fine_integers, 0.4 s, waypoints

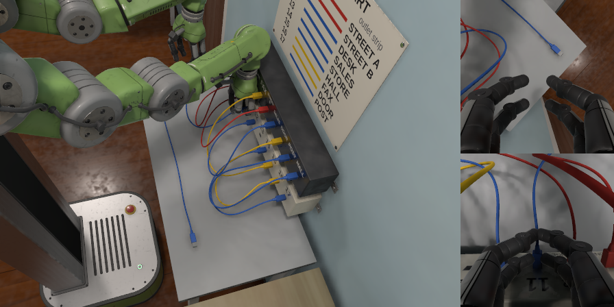R 557 93 118, -1 0 -100, 2 100 0, 0, tips 19 -4 146, 18 6 147, -18 11 145, -18 -12 145. L 432 278 176, -14 0 -99, -61 78 9, 22, tips 19 19 146, 18 -19 146, -18 -18 147, -18 19 147. Base. Camera 257 -530 925, 23 49 -84, 95 -29 10
55720,9292,11798,-264,-31332,60,0,1873,-351,14605,1842,555,14653,-1842,1134,14508,-1842,-1180,14493,43178,27776,17621,9877,-28423,-732,2156,1862,1891,14641,1842,-1865,14650,-1842,-1838,14677,-1842,1883,14667,0,0,0

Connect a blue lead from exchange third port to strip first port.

54457,9296,13189,-263,-31316,60,2054,1871,-1808,14691,1842,1837,14621,-1842,2046,14661,-1842,-2021,14655,41130,27456,13571,13486,-26949,-937,2127,1866,1887,14645,1842,-1916,14666,-1842,-1827,14682,-1842,1888,14676,-14,2,1
